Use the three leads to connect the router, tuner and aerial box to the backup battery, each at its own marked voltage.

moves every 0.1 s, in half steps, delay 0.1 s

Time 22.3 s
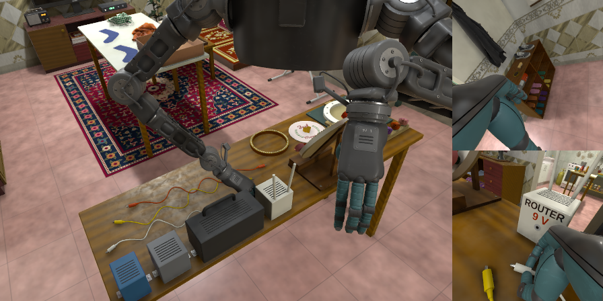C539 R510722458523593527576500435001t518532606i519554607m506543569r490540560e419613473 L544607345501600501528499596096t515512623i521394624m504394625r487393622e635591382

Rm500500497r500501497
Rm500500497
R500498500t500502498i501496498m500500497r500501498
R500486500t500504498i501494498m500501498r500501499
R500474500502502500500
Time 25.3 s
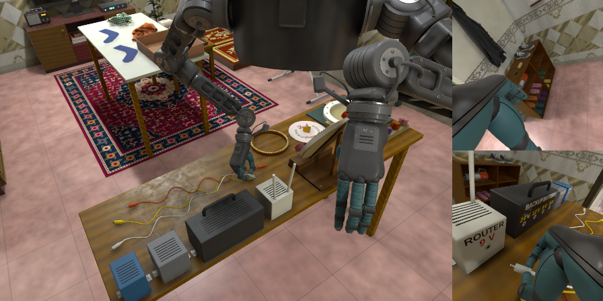C539 R510711466527594477435500424002t518533606i519554608m507545562r490543555e446617533 L544607345501600501528499596096t515512623i521394624m504394625r487393622e635592382

R503496507500540500500
R506502499500538500500
R512508490500532500500
R516514479500520500500
R516518477
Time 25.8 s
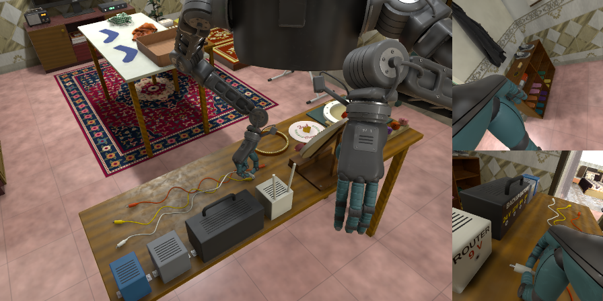C539 R511710466518594470414500450002t518533606i519554608m507545562r490543555e459620537 L544607345501600501528499596096t515512623i521394624m504394625r487393622e635592382

R509512484
hold
R500500500
hold
Rt499502498
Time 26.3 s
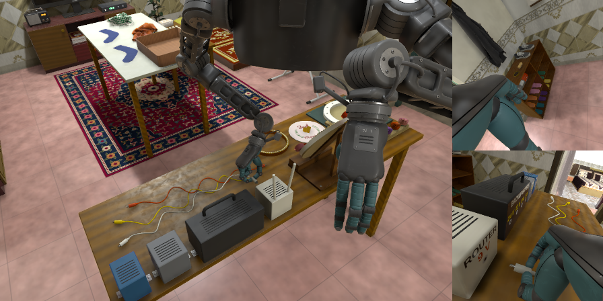C539 R513713463517594469412500452002t518533606i519554608m507545562r490543555e463623535 L544607345501600501528499596096t515512623i521394624m504394625r487393622e635592382

hold
R505500493
R511502484500498500500
R519504474
R523504469500496502500e517518481
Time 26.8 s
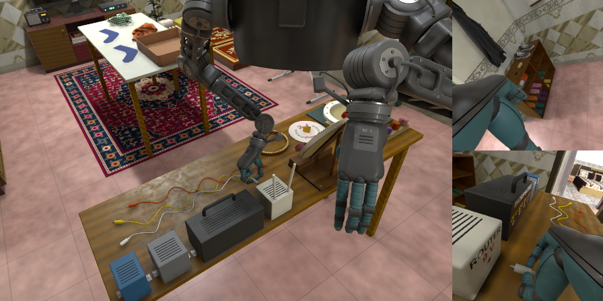C539 R515713460517594469412500452002t517533606i519554608m507545562r490543555e465624534 L544607345501600501528499596096t515512623i521394624m504394625r487393622e635592382

R521502470e515518481
R516500475
R511500482
R510500488
R508498488
